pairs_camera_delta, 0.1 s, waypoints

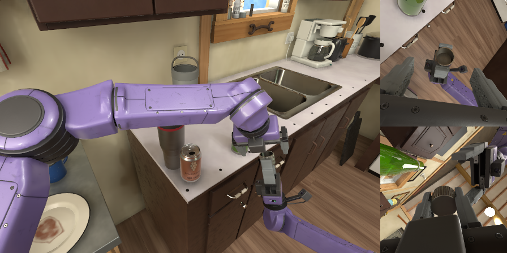R 224 95 559, -25 -94 -22, -40 31 -86, 38. L 195 60 512, 45 50 74, 88 -12 -45, 94. Camera 1424, 0 -80 -60

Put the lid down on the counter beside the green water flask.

R: position x=+1 y=+0 z=+1 grip=-38 | L: position x=+17 y=+18 z=+27 rotation rx=+0.7 ry=+0.4 rz=+0.0
